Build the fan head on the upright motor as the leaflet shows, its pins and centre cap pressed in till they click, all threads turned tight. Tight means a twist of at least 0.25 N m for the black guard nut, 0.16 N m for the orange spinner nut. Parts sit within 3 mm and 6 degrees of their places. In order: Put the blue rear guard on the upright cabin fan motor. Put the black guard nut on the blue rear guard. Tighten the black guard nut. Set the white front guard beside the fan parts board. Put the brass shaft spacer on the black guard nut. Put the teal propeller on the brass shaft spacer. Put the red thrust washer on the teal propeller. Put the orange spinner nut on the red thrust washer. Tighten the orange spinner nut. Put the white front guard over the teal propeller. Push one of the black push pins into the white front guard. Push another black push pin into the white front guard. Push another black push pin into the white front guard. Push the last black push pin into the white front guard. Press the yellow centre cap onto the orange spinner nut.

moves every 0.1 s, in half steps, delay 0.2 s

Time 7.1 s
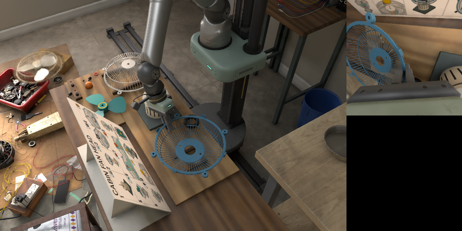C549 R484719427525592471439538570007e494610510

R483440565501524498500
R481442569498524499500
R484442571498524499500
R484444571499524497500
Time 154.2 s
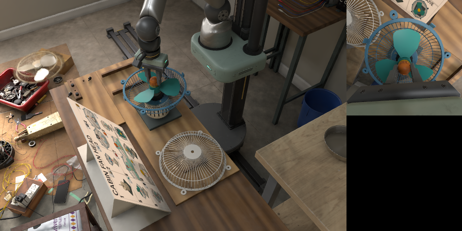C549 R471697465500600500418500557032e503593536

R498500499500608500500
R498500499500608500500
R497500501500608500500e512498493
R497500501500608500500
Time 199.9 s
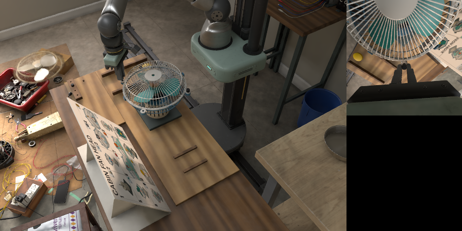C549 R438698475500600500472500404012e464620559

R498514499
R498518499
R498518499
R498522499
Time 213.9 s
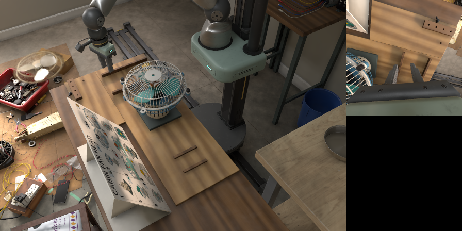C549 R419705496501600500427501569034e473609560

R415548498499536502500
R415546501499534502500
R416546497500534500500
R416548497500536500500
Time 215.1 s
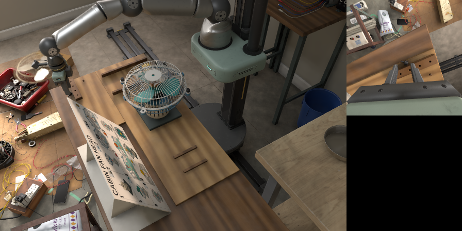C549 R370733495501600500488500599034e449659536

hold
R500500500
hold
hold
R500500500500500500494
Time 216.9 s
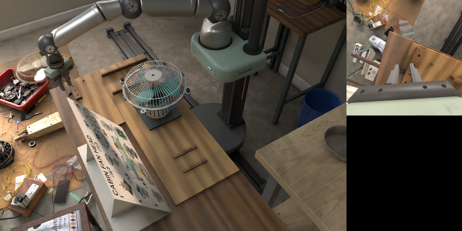C549 R366734503500600500568500573028e448659539

R494502516500544500500
R496502509500526500500
hold
hold
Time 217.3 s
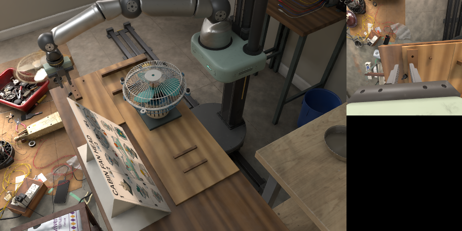C549 R365734506500600500588500548028e448659540

hold
hold
R503498492500472500500
R506500487500444500500
R508500484502430501500
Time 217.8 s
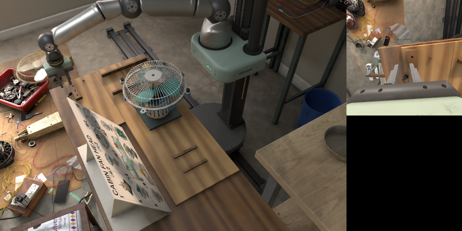C549 R366734506500600500585500553028e448659540

R509500482500424500500
R509500479500422500500
R509502482500422500500
R509500482500422500500
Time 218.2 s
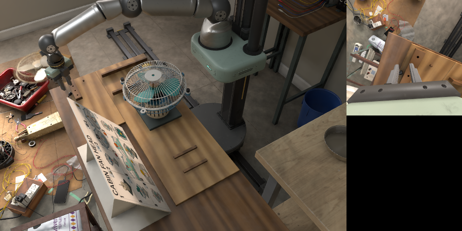C549 R367734502500600500543500590028e448658539

R509498482500422500500
R508500481500422500500e499504502
R508500481500426500500e498506503
R507500486501438498500
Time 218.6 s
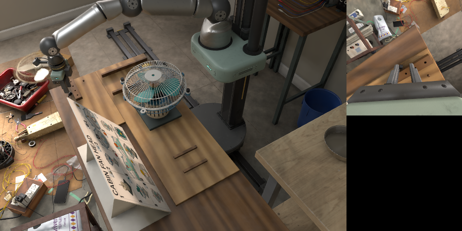C549 R370734498499600500485500599028e448657539

R507500490501454498500
R503502495500474500500
R501500498
hold
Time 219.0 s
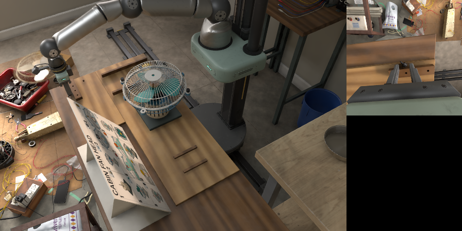C549 R371734496500600500452500587028e448658539

hold
hold
R500508500
R500516500
R500518500
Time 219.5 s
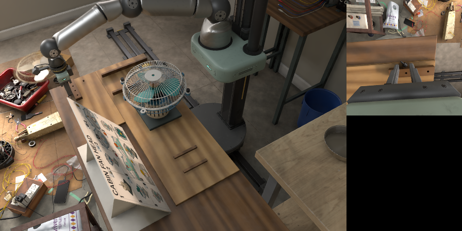C549 R371734496500600500451500587028e448658539

R500516500
R500516500
R500516500
hold
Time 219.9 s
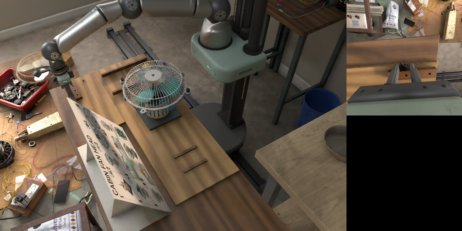C549 R371738496500600500451500587028e448660539

hold
R499500502
hold
hold
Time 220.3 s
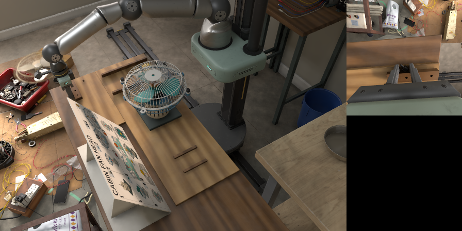C549 R371740496500600500451500587028e448661539

hold
R500500500500502500496
hold
R501500498500500500496
hold
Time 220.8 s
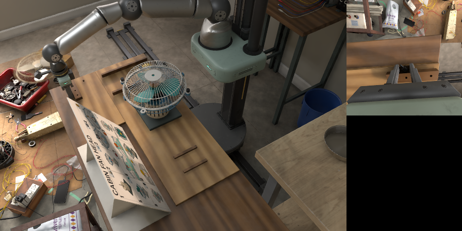C549 R371740496500600500452500588024e448661539

R500500500500500500496
hold
R500500500500500500496
R500500500
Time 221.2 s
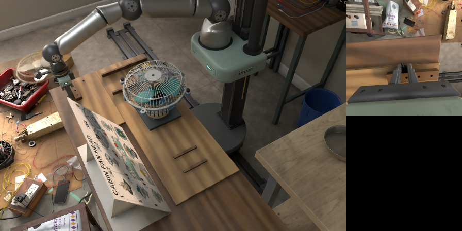C549 R371740496500600500452500588017e448661539

hold
hold
R500500500500500500496
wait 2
R500500500500500500490
R500496500
R500480500
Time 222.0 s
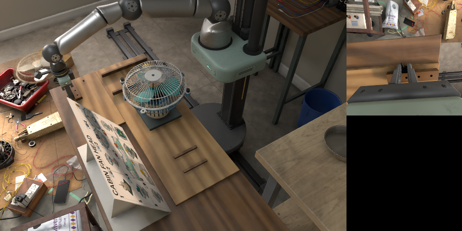C549 R371740496500600500452500588016e448661539

R504464498500496500500
R527466489500482500500
R552476477500468500500
R571488466500456500500
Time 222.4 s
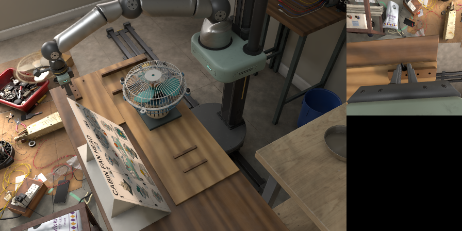C549 R372735495500600500449500586015e449655540

R582498461498448499500e513448523
R584504460498446499500e511458519
R577506464500448500500e511466509
R558514471501462498500
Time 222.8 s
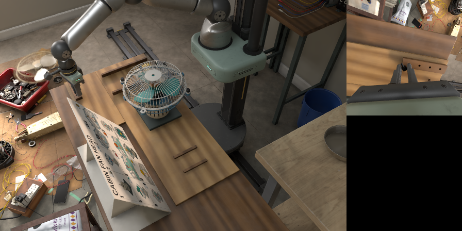C549 R388733488500600500423500564015e452643545

R537526481501476498500
R518530491
R507526497500496500500
R500516500
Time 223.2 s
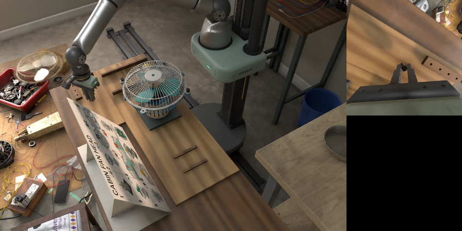C549 R399737483500600500409500542015e453641545

hold
hold
R499500502500500500494
R500500500500500500516
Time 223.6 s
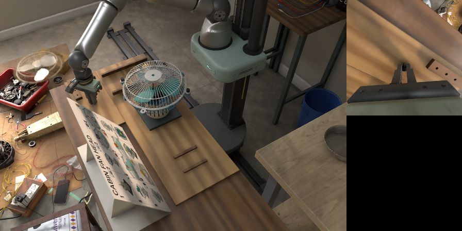C549 R399740482500600500409500541012e452642544

hold
hold
hold
R498486499499504502500
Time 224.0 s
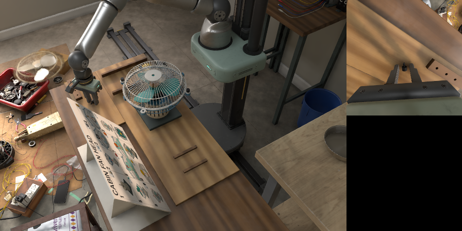C549 R399740482500600500409500541028e452642544

R498474499497512501500
R500478500492530502497
R500490500487550506500
R502496501482564505500
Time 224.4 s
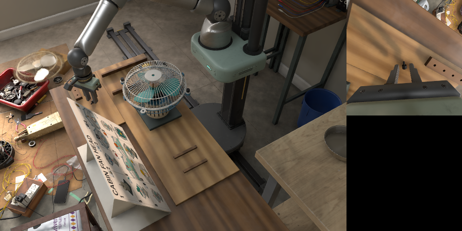C549 R399736482499600498412500548027e453640545

R500498500480568501500e512474522
R499500502478570500500
R500498500477570499500
R501496498474568495500
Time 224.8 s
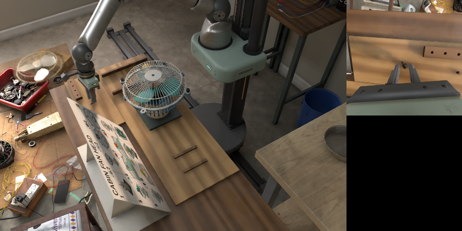C549 R399736482492599485450509586025e456632549

R500498500474568492500
R501500503473568489500
R500496500473566489500e508484517
R500498500473566487500
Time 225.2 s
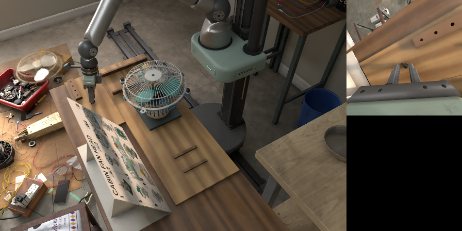C549 R399735482486595472500528596025e459627551

R500498500469564484500
R500496500469562482500
R499496502467562481500
R502498501467562478500
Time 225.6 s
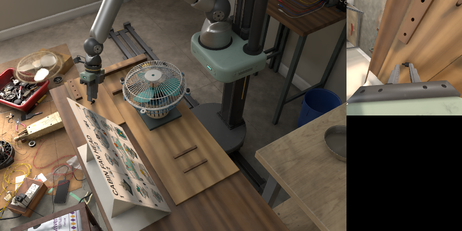C549 R399735482481590461543543579025e460625554

R502498501466560475500
R500498500466558475500
R500496500464556474500
R502496501462554470500
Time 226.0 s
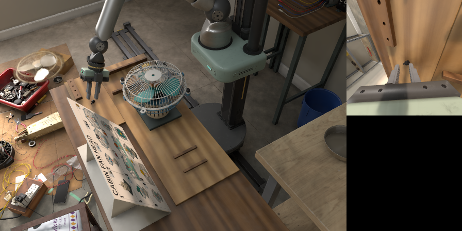C549 R399734483474582448582546532025e460625561

R501496503463554468500
R500496500463550468500
R503496499463546468500
R501498503467540471500
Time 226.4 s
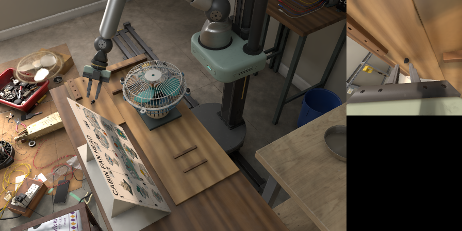C549 R399733483469573439595527485025e458630573

R500498500472530477500
R500498500479522484500
R499498502488514489500
R500498500494506494500
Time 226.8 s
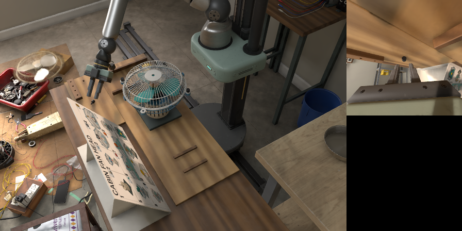C549 R399732483466565432591503458025e457638584

hold
hold
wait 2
R501512498500496500500
R503522499500494500500
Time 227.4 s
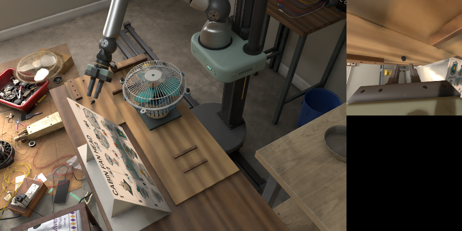C549 R399732483466564431589500455025e456639585

R500524500
R499518502
R500514500
R500512500
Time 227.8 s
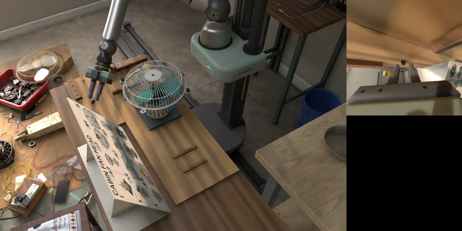C549 R400736483468564431591500458025e455643585

R500508500
hold
hold
R500500500500500500475
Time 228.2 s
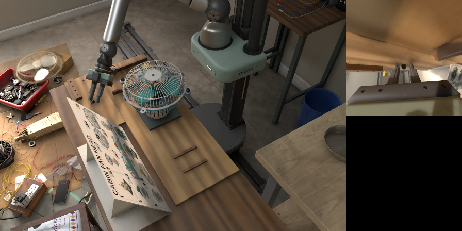C549 R399738483468564431591500458025e454645586

hold
hold
hold
R500498500
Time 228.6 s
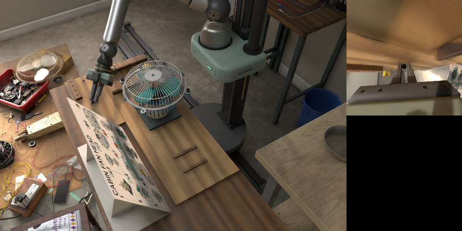C549 R399738483468564431591500458013e454645586

R501480498
R504460498
R510440492
R518426481
R532422466
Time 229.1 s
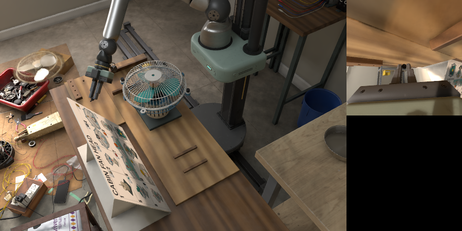C549 R400730482467564431590500457013e457638585

R543426457502498501500
R549432451506498502500
R552438451513498502500
R545452458522496500500
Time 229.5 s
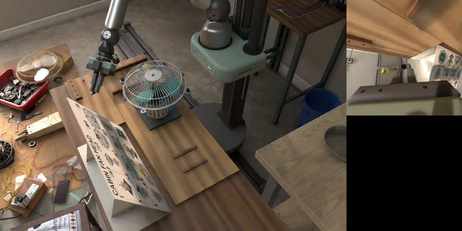C549 R409714474468565432591501458013e465621576

R538464468528496502500
R532468473529496503500e591428378
R529470478531494501500e586450389
R523476484532494499500
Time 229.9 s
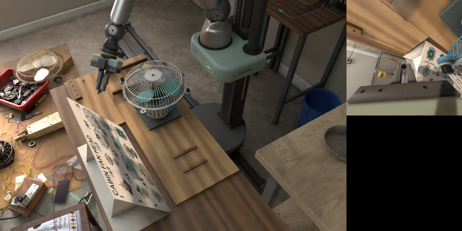C549 R418705466469576444592510462013e483602551

R520480484533494501500
R522480486532494502500
R526478483538490501500
R533472479550486497500
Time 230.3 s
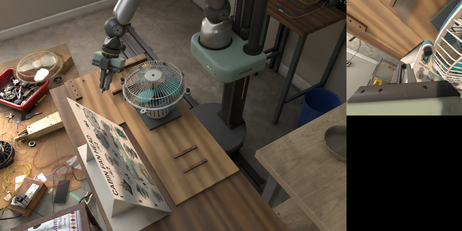C549 R423700462470588462594519470013e498597532

R539466473561486495500
R545460472569484493500
R548454472572480490500
R550450468574480487500
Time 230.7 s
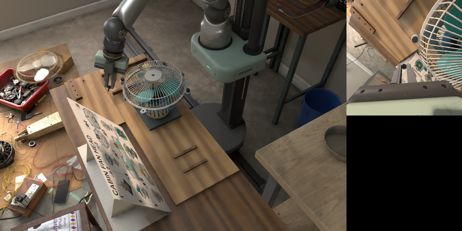C549 R432692458475597499596524490013e506600516

R551452467572480483500
R553462463567484479500
R555474460557486480500
R558496452542490484500
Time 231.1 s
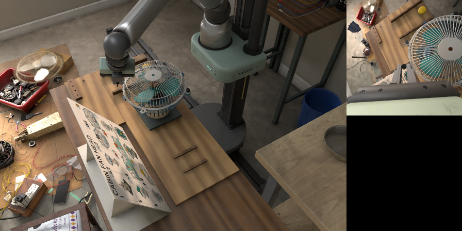C549 R441682451481590540598515512013e506610501

R560518449527494489500
R558540445514496493500
R554552447
R541554460
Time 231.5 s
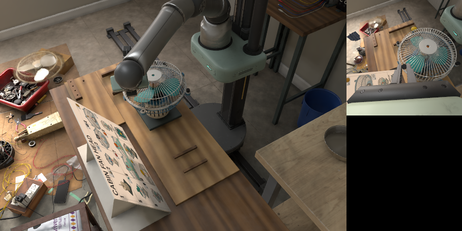C549 R454682441486577562598502520013e506628485

R523550477
R509542489
R505532496
R501516498
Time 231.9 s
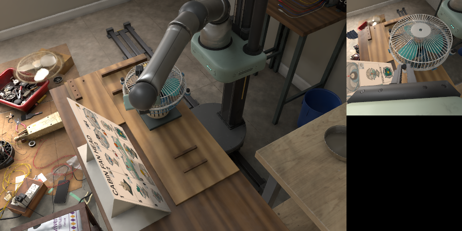C549 R462693434486576563598501521013e508637478

hold
hold
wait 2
R497506501501500496500
R496512502500500493500
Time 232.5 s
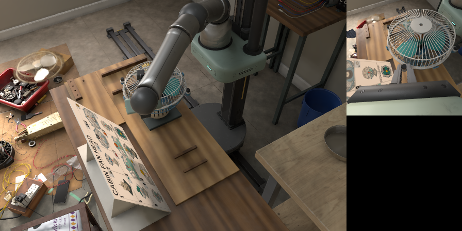C549 R462696433486577563598501521013e508638477

R497514501502500494500
R500510500
hold
R500504500
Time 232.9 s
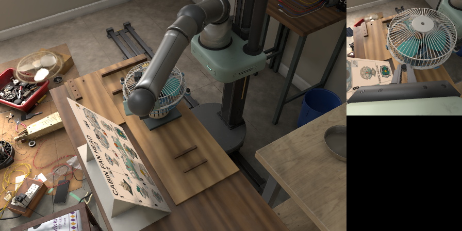C549 R461698434489576564598497521013e507641477

hold
hold
R500508500
R500512500
R499516502
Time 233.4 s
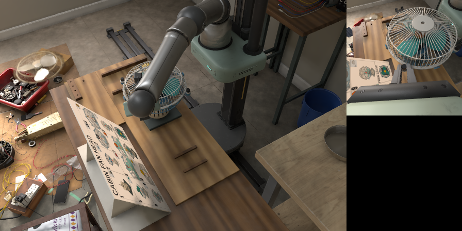C549 R461698434489576564598497521013e507641477

R499516502
hold
hold
R499506502500500500512
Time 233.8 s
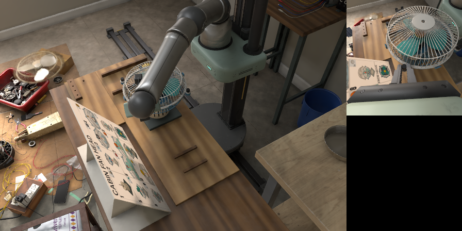C549 R461699434489576564598497521013e507641477

R500502500
R500498500
hold
hold
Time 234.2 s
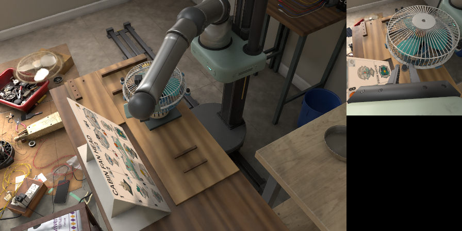C549 R461699434489576564598497521025e507641477

R500500500
hold
hold
R500488500
R499478502
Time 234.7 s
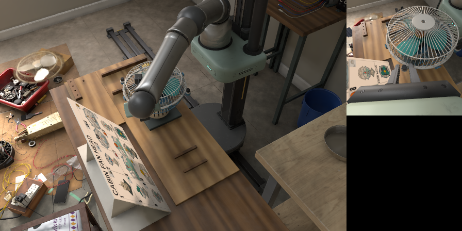C549 R461699434489576564598497521025e507641477

R498482506
R498492511
R497496508
hold
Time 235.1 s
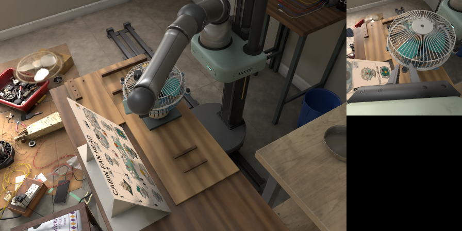C549 R461696435489576564598497521025e507638478

R500500500
hold
R500500500500500500476
hold
hold
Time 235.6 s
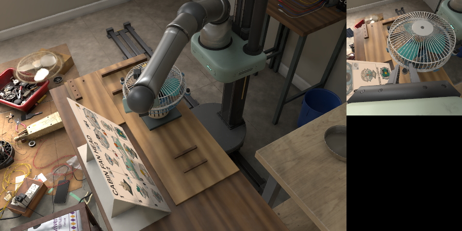C549 R461696435489576564598497521024e507638478

hold
R500502500
R500508500
R500514500
R500514500
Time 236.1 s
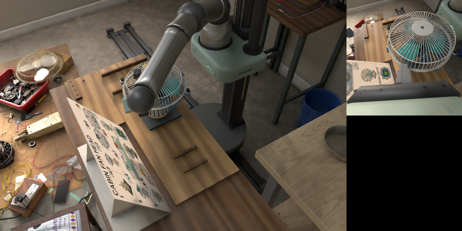C549 R461696435489576564598497521000e507638478

R501520503
R501526503
R501522503
R499522504
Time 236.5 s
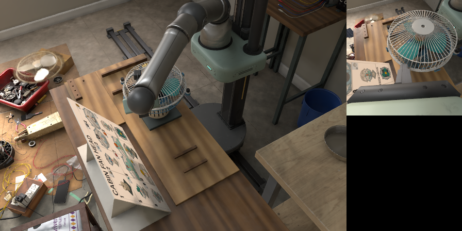C549 R461697435488576564598497521000e507638478

hold
hold
R501512503
R502502501
R500494500
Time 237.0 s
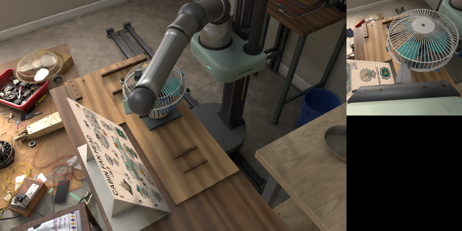C549 R461698435488576564598498521000e507638478

R500486500
hold
hold
hold
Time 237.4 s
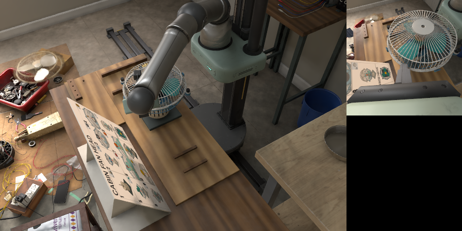C549 R461696435489576564598497521000e507638478

hold
hold
R502492494
R503486488
R501490491
